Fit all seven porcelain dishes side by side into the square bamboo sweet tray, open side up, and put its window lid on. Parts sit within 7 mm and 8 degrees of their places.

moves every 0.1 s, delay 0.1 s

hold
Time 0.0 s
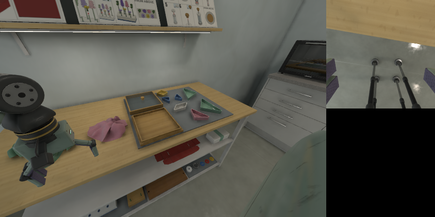C535 R433581293500600500582500557120e418542206

Re497505502
Re492512504
Re491513505
hold
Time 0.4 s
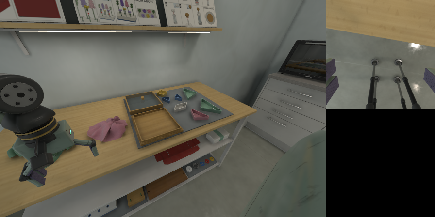C535 R433581293500600500582500557120e416546207

hold
hold
B500498500
B501495500
B502491501
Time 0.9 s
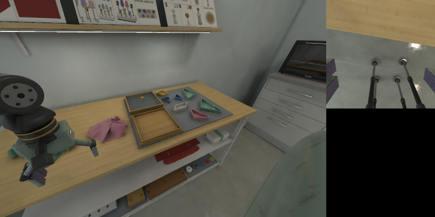C535 R433582293500600500582500557120e416546208

B503486501
B504482502
B505478502
B505474502
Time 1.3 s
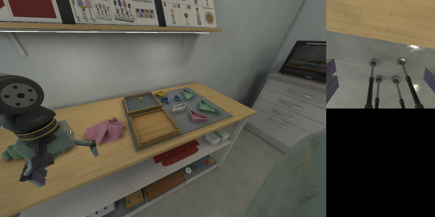C535 R433581293500600500582500557120e417546208

B506470502
B507466503
B508463503
B508462503
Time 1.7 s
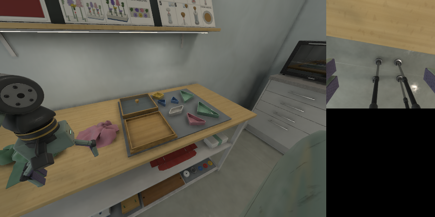C535 R433581293500600500582500557120e417546209

B509460503
B509457504
B509455504
B509454504
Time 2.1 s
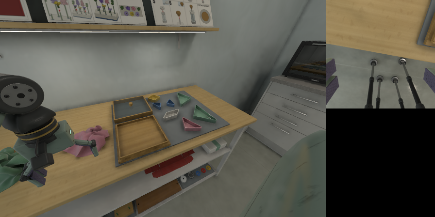C535 R433582293500600500582500557120e418546209

B510454503
B510453503
B510453504
B510454504
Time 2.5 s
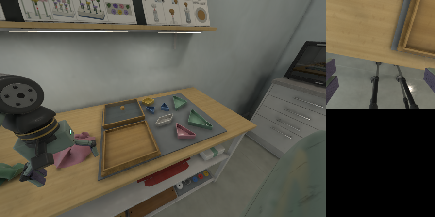C535 R433582293500600500582500557120e418546209

B510455504
B509456503
B509458503
B508461503
